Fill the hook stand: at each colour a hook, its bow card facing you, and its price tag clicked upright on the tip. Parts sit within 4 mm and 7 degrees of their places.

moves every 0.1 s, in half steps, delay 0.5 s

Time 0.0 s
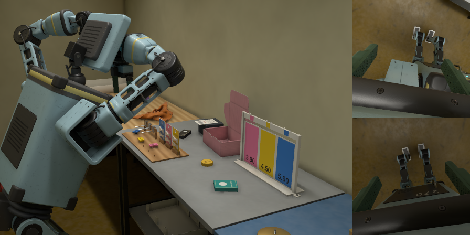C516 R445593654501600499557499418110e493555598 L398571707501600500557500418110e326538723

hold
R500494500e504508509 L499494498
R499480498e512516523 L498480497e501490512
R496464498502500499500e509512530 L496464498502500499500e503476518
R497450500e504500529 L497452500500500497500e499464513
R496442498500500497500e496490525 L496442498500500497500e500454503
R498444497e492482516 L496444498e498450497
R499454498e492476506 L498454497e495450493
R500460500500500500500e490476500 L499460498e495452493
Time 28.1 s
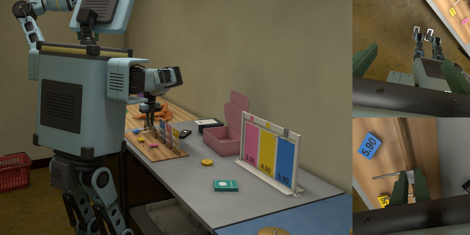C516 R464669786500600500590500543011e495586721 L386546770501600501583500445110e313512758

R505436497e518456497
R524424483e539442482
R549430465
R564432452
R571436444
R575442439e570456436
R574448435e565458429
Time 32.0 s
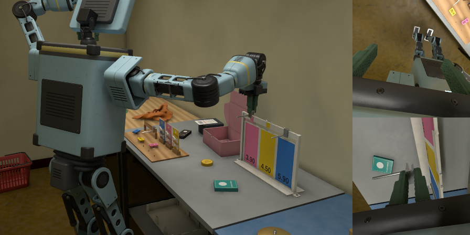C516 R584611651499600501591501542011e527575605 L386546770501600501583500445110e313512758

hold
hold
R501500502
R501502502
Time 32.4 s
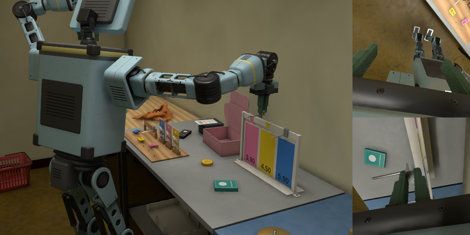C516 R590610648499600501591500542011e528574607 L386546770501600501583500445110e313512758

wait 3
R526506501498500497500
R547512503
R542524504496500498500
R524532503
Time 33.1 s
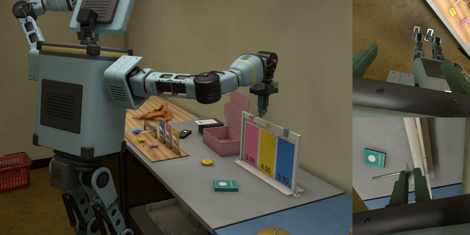C516 R590610648500600500591500542011e528574607 L386546770501600501583500445110e313512758

R507538500
R502538499
R503538500
R501530502
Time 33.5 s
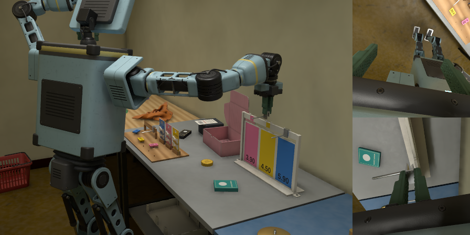C516 R597613649501600499591500542011e531572612 L386546770501600501583500445110e313512758

R501516502
hold
hold
R501502502499500498519
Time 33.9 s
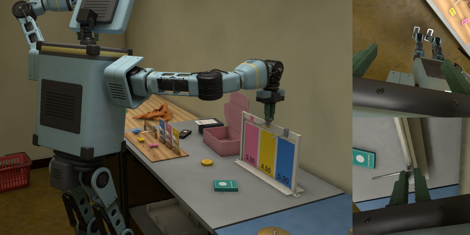C516 R598621649501600498591500542011e531573612 L386546770501600501583500445110e313512758

hold
hold
hold
hold
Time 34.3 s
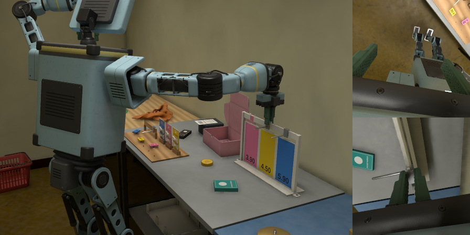C516 R598623649501600498591500542011e531574612 L386546770501600501583500445110e313512758

hold
hold
hold
R500498497
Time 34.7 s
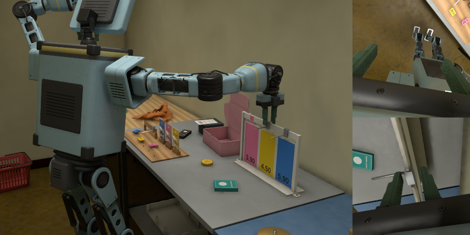C516 R598623649502600498591499542030e531574612 L386546770501600501584500445110e313512758

hold
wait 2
R498470504
R488446511
R461454535
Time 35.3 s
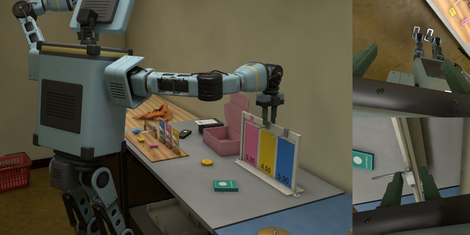C516 R598623649502600498591499542030e531574612 L386546770501600501583500445110e313512758

R434480555
R420492567
R420496570501500502500
R420498570
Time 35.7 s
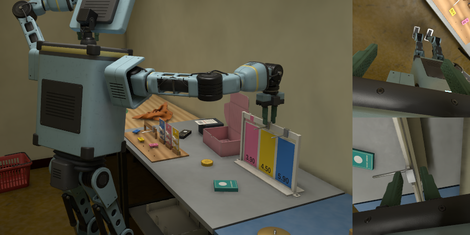C516 R598619649502600498591499542030e531573612 L386546770501600501583500445110e313512758

R418496571
R419496573
R419498573
R418498571
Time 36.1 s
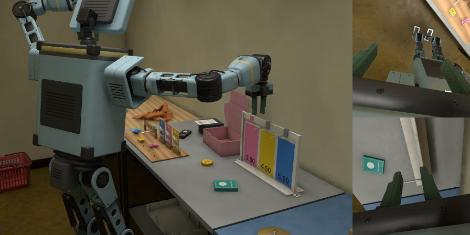C516 R584614661502600498591499542030e529574609 L386546770501600501583500445110e313512758

R420496570
R420496570e517480537
R421496571
R419494573
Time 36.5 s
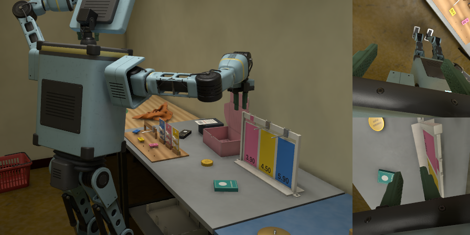C516 R567613677502600498591499542030e531573612 L386546770501600501583500445110e313512758

R418498571
R421498571
R421498571
R421502571e509474577
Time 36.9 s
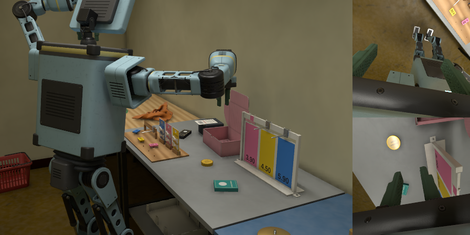C516 R549613692502600499591499542030e534569620 L386546770500600501583500445110e313512758

R419510573
R424516572
R426526572
R429528573
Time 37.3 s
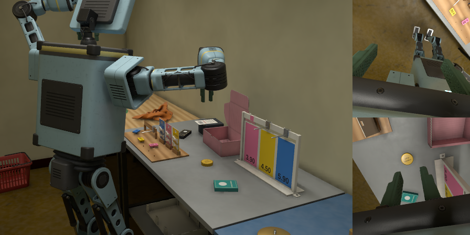C516 R532612707501600498591499542030e538565635 L386546770501600501583500445110e313512758

R429534573e487496593
R432542570e483500590
R435550571503500500500e478510590
R438556569e474520585
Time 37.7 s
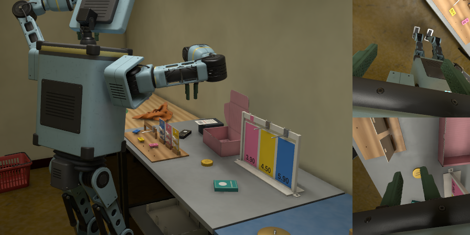C516 R515614723501600498591500542030e538562654 L386546770501600501583500445110e313512758

R442558566e469524584
R443564565e465530582
R444562567e461532580
R444562567e456534576
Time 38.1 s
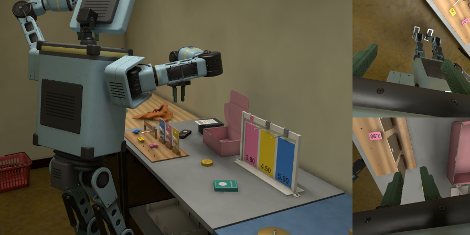C516 R500623739501600498591500542030e534563674 L386546770501600501583500445110e313512758

R443564565e451538572
R447560563e449538566
R449558559501500502500e447538560
R457552550e453534548
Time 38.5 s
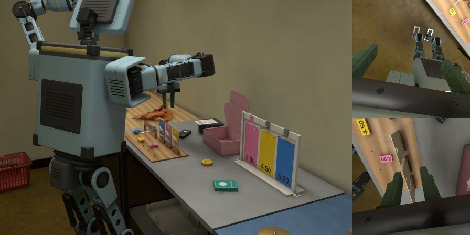C516 R488636753501600499591500542030e527568692 L386546770501600501583500445110e313512758

R467536540
R482520520
hold
hold
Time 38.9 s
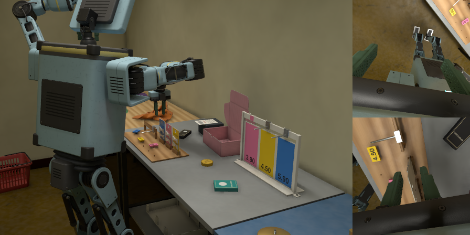C516 R476649767501600499591500542030e515577707 L386546770501600501583500445110e313512758

hold
R500528500
R497556500
R497564500
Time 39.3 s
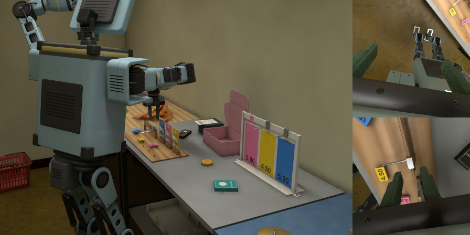C516 R470656774500600499591500542030e510580712 L386546770501600501583500445110e313512758

R500550500
R502530499
hold
hold
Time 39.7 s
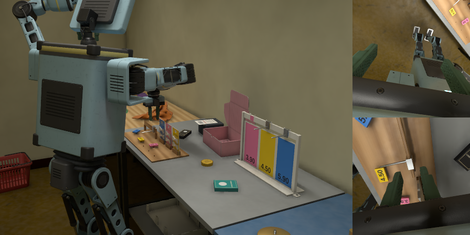C516 R470660774500600499591500542030e509584712 L386546770501600501583500445110e313512758

R500500500502500499470
hold
hold
hold
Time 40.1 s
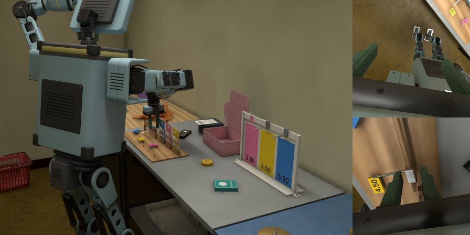C516 R470669774500600499591500542030e508588713 L386546770501600501583500445110e313512758

hold
hold
hold
hold
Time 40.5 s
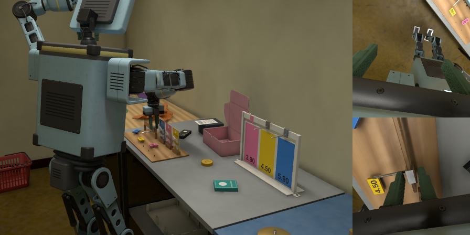C516 R470669774501600500591499542012e508588712 L386546770501600501583500445110e313512758

R500468500
R502438499e512460496
R515420494e522448487
R533418481e533450474
R545414473e541450461
R554416469e543450454
